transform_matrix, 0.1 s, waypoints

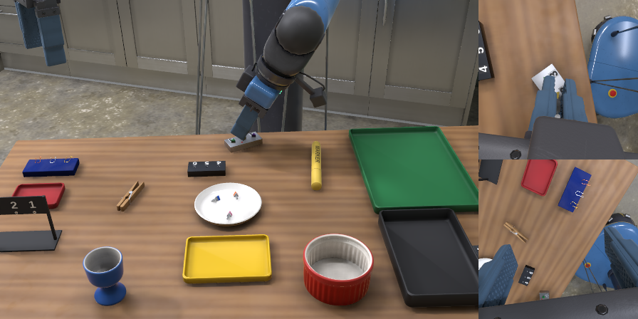R 621 -110 232, 7 1 -100, -53 -85 -5, 94. L 437 137 36, 2 -47 -88, -100 -5 0, 10. Camera 1246 491 547, -76 -34 -55, -39 92 -3
right matrix: 0.845 -0.530 0.067 0.621 -0.532 -0.847 0.015 -0.110 0.049 -0.048 -0.998 0.232; gripper: 0.094
left matrix: 0.041 -0.999 0.020 0.437 -0.881 -0.046 -0.470 0.137 0.471 0.002 -0.882 0.036; gripper: 0.010

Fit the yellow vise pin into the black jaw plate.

left matrix: 0.041 -0.999 0.021 0.437 -0.881 -0.046 -0.471 0.137 0.471 0.000 -0.882 0.031
